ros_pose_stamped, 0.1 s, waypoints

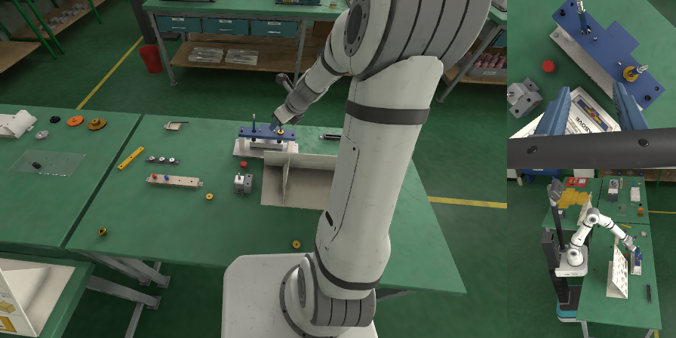R 592 41 226, 34 30 -89, 67 -74 0, 45. Base. Head -2 53. Camera -3 147 764, 60 -2 -80, -4 -100 0
pose: {position: {x: 0.5917, y: 0.0408, z: 0.2263}, orientation: {x: -0.908, y: -0.348, z: -0.218, w: 0.081}}
gripper: {position: 0.0446}
base: {forward: 0.0000, left: 0.0000, turn_left: 0.000}
head: {pan: -0.036, tilt: 0.932}

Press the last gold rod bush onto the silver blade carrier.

pose: {position: {x: 0.5637, y: 0.1002, z: 0.2270}, orientation: {x: -0.890, y: -0.392, z: -0.216, w: 0.093}}
base: {forward: 0.0001, left: 0.0000, turn_left: 0.000}
head: {pan: -0.019, tilt: 0.935}
